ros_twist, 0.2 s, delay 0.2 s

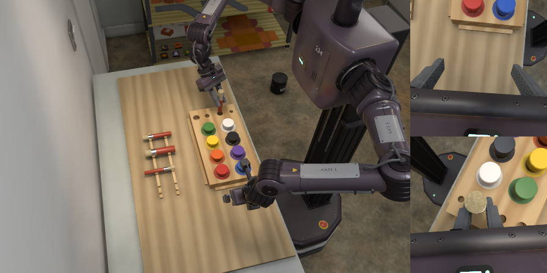R 374 -169 110, -24 51 -83, 90 43 0, 21. L 452 269 146, -4 -48 -88, -100 8 0, 110. Base. Camera 758 803 1204, -20 -59 -78, -95 31 0

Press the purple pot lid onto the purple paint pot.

right_twist: {linear: {x: -0.001, y: -0.001, z: -0.056}, angular: {x: 0.00, y: 0.00, z: 0.00}}
right_gripper: {position: 0.000}
left_twist: {linear: {x: 0.000, y: 0.000, z: 0.000}, angular: {x: 0.00, y: 0.00, z: 0.00}}
left_gripper: {position: 0.110}
cmd_vel: {linear: {x: 0.000, y: 0.000}, angular: {z: 0.00}}
